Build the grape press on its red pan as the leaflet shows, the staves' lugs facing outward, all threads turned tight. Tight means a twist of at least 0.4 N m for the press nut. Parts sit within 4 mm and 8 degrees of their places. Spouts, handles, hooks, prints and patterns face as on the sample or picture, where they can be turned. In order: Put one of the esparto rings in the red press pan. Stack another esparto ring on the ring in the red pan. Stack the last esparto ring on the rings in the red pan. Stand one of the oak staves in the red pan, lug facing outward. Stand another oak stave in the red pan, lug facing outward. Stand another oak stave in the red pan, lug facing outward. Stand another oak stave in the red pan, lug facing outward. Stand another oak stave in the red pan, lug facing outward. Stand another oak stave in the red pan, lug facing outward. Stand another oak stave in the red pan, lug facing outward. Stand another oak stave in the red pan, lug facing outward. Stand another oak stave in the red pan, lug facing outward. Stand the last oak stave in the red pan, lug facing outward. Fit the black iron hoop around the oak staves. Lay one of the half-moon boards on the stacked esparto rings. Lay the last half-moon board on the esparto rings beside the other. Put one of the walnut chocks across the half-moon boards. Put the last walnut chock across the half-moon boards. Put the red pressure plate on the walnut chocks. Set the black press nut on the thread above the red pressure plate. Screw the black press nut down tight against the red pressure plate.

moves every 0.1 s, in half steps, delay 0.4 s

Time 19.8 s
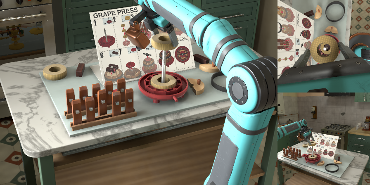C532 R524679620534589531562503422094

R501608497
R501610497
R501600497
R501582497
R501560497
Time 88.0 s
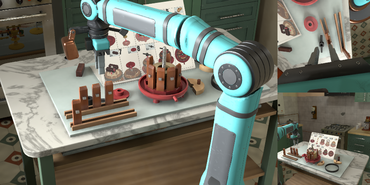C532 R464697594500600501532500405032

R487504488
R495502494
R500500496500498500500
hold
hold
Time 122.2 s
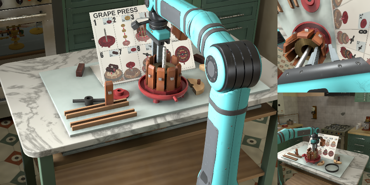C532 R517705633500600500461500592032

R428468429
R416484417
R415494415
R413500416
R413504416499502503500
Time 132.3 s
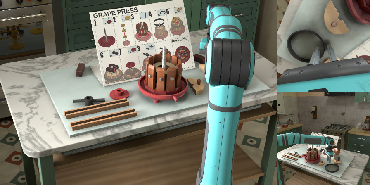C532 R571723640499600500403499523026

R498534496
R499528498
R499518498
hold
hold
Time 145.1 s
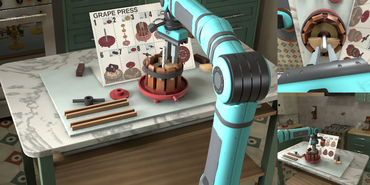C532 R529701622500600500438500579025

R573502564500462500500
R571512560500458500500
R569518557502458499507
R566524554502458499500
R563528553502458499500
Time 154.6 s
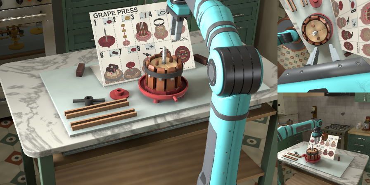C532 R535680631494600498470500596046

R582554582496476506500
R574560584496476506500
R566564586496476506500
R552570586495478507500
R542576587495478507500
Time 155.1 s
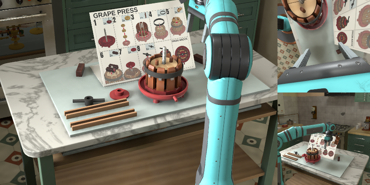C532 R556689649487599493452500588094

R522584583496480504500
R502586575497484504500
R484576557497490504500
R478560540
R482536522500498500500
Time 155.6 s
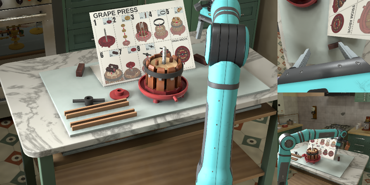C532 R569706670483598486436500577094

R488520511
hold
R497500499
hold
hold
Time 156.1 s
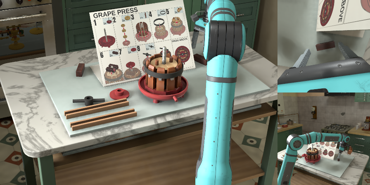C532 R566721681483597483431501573094

R499512498
R497528499501500502500
R497536499
R499530498
R501518497
hold
R499500498
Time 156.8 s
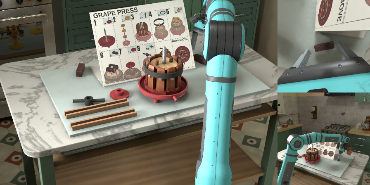C532 R566724682483597483431500573094

hold
R499498498500500500466
hold
hold
hold
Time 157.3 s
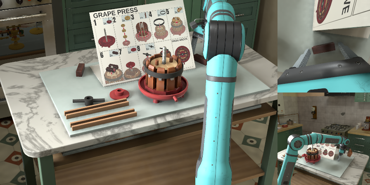C532 R566729682482597483431500573094

R498488496
R498470496
R505446488502498499500
R519424475502494499500
R524408454500486500500
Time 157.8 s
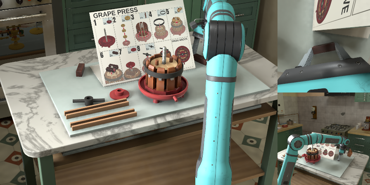C532 R566729682482597483431500573071

R518400437500478500500
R503402427500468500500
R490410422500462500500
R478422421500458500500
R468430424500458500500
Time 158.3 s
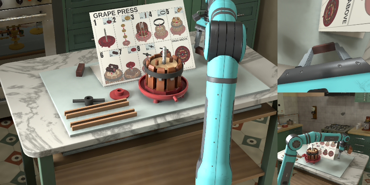C532 R568717678483597483429500570071

R462436425499458498500
R459442427500458500500
R455448429498458501500
R450450429498458501500
R446454429500458500500
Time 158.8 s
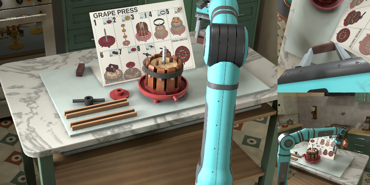C532 R566698662489597479411499546071

R442458426500458500500
R440462425500458500500
R437466424500458500500
R432470423500458500500
R426476421498458501500
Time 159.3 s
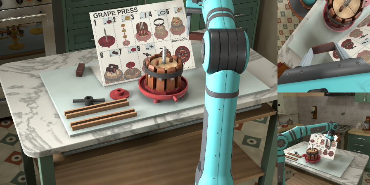C532 R555686646497597476401500514071

R424484422498462501500
R425496423498466501500
R434506432501476502500
R449512447501484502500
R465514466
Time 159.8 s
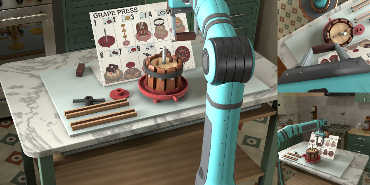C532 R540679628505597477402500479071

R479510481
R491506491
hold
hold
hold
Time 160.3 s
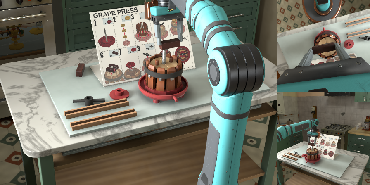C532 R526680615510597478408500461071

R500514500
R498532501
R500550500
R499556498
R501554497
R501546497
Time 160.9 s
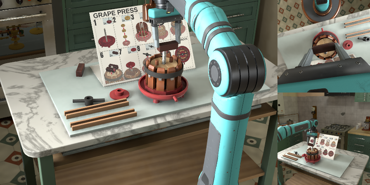C532 R525682614509597478408500461071

R501534497
R501526497
R499514498
R500506500500500500513
hold
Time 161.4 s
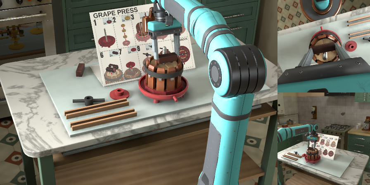C532 R525694614509597478408500461071

hold
R501498497
hold
hold
R497480499
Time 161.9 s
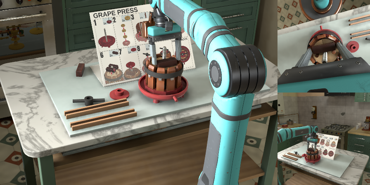C532 R525698614509597478408500462084

R494462501500498500500
R476436505500496500500
R457422508500492500500
R429420511499484498500
R411430509497476499500
R394448509497470499500
R386464506497468499500
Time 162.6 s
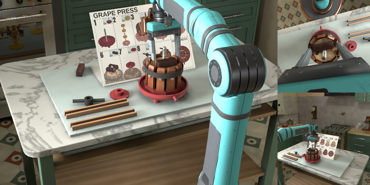C532 R523692615509597478408500461084

R382482506496466497500
R380496507496464497510
R380508511496462497500
R383516512496462497500
R386524518496462497500
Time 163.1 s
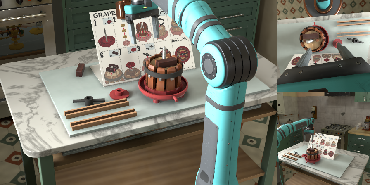C532 R503678618515597479417500444084

R387532521496460497500
R393540527497460499500
R396546533497460499500
R404554542498462496500
R411560550498462496500
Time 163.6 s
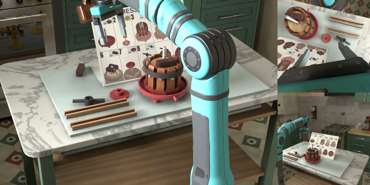C532 R475680621524596482437501422094

R422568558498464496500
R431572564499466498500
R446576570499470498500
R457580575499474498500
R474582578501480497500
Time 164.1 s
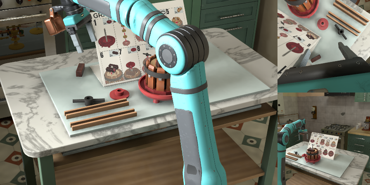C532 R451691629531594489465500406094

R486580579501484497500
R498566566502490499500
R504550552500494500500
R507532532
R505518518
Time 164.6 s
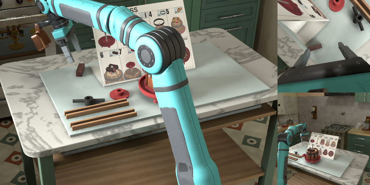C532 R439710646535593495488500401094

hold
R501500502
hold
hold
R502498499
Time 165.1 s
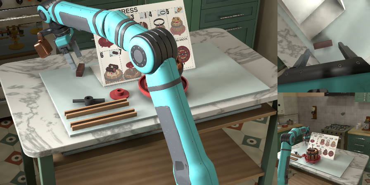C532 R439721657536593497493499400094

hold
R504498500
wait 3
R506512499
R511526499
R515534499
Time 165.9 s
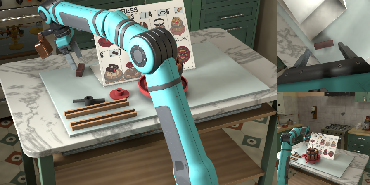C532 R439722658536593497493500400094

R514530497
R510518497
hold
hold
hold
R502498499500498500466
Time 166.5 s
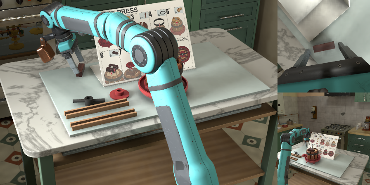C532 R441727658536593497493500400094

hold
hold
hold
hold
hold
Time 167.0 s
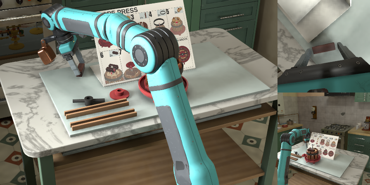C532 R441729657536593497493500400077

R498488501
R494472501
R490452485501502502500
R495434455501504502500
R506424428500508500500
R519418410500514500500
R533422405500522500500
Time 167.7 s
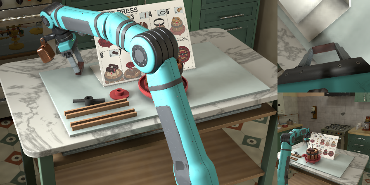C532 R440726658536593497494500400071

R547424407500530500500
R559430412501536502500
R569436420501540502500
R579442431498542501500
R585450441498542501500
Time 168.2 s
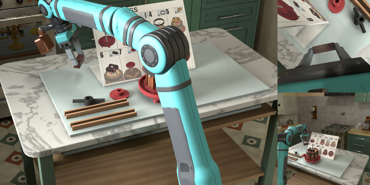C532 R443709640535593494483500401071

R589458455498544501500
R594464464500544500500
R599468474499544498500
R604472483499542498500
R608478492499542498500
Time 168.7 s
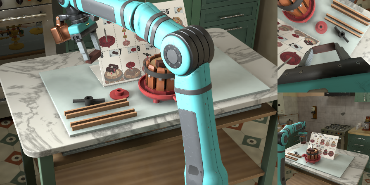C532 R460696624530594484452500412071

R614482500500542500500
R618486507500540500500
R621490513500538500500
R617496519499534498500
R613502524499528498500
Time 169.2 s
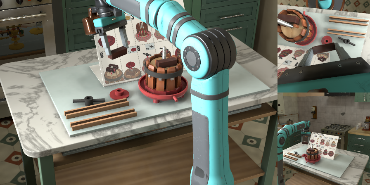C532 R483690619523594473425500434071

R598504525501520497500
R578506521501512497500
R552504514
R531502509
R515500504
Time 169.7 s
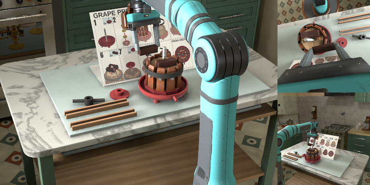C532 R510689624514593467409499458071

hold
hold
hold
R499498498
hold
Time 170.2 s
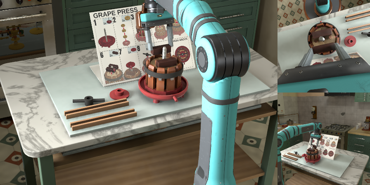C532 R520690626514593467408500461071

R498498496
hold
R498498496
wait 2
R503506492
R505514484
R505522484
R504526489
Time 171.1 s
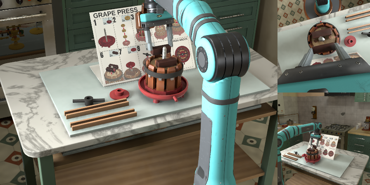C532 R520690626514593467408500461071

R503524496
R501522497
R501512497
R499504498500500500513
hold
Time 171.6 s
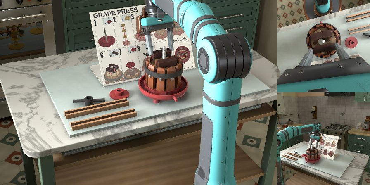C532 R520694624514593467408500461071

hold
R501498497
hold
hold
hold
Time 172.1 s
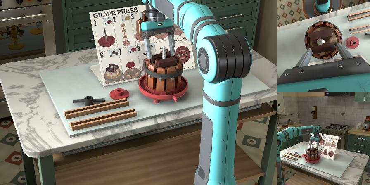C532 R520698625514593467408500461084

R496484500
R487470505503498501500
R466464508506488504500
R446470509509476504500
R433482505513468507500
R432494499515464508469
R436508492514464511500
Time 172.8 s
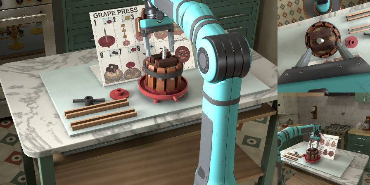C532 R519694625514594468408500460084

R440516488514464511500
R441526485513464512500
R444530481513462513500
R446540478512462514500
R447548475510464515500
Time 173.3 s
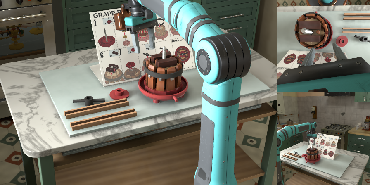C532 R504693626515597481422500438053

R450560472510464515500
R450570467508464516500
R456578466507470514500
R463578467505476513500
R476568474505486509500
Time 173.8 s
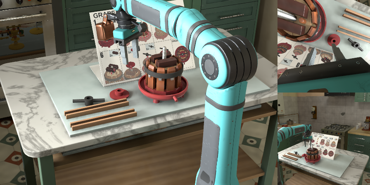C532 R491702622509599494444500417053

R486550480503492505500
R492530488
R497516495
hold
hold
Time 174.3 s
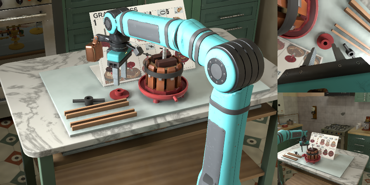C532 R483719615501600500461500408053

hold
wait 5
R502514499
R502530499
R502540499
R501534497
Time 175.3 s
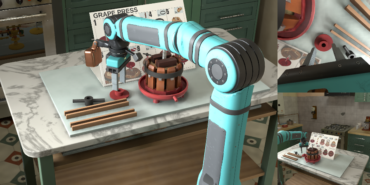C532 R482723614500600500462500407053

R501522497
hold
hold
hold
R502498499500500500468
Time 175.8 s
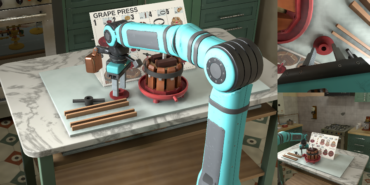C532 R482730614500600500462500407053

hold
hold
hold
hold
hold
R501488497
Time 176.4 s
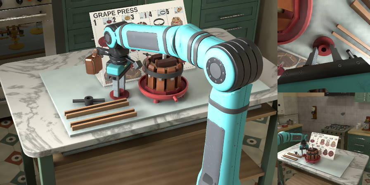C532 R482730614500600500462500407033

R501470497
R504442498
R511416499
R522394500
R534384501
R543380501
R550384502
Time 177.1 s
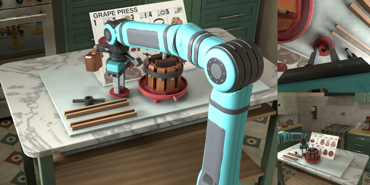C532 R482726614500600500462500407032

R561390505
R570398505
R581406509
R590418510
R598440513
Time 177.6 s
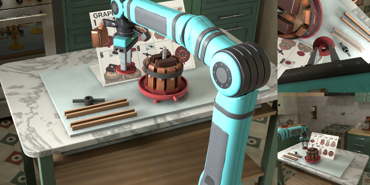C532 R490701614500600500462500408032

R599466515
R588488514
R566506511
R542512508
R522512504
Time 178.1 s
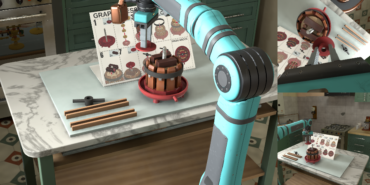C532 R508681617499600500462500407032

R510506502
hold
hold
hold
R501506497
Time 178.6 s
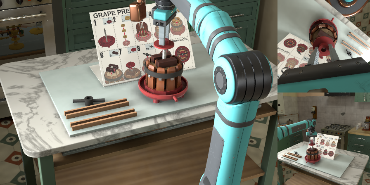C532 R522681619500600500462500407032

R501518497
R501528497
R501532497
R501532497
R501530497
R501526497
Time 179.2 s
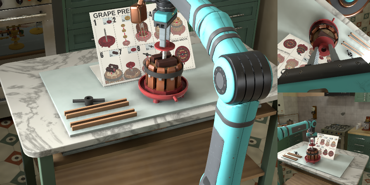C532 R523683620500600500462500407032

R499522498
R499512498
R499506498500500500513
R502500499
hold
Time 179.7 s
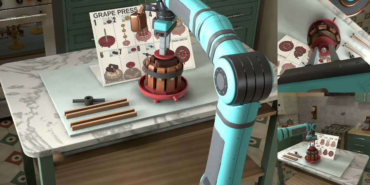C532 R523691619500600500462500408032

hold
hold
hold
R496482497
R487470496
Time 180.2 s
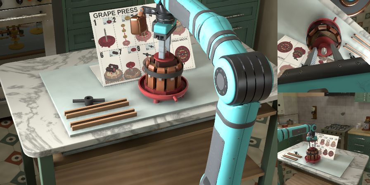C532 R523693620500600500462500408045

R456466493
R424474487500498500500
R400494479
R392512472500496500496
R391528466
R392538463
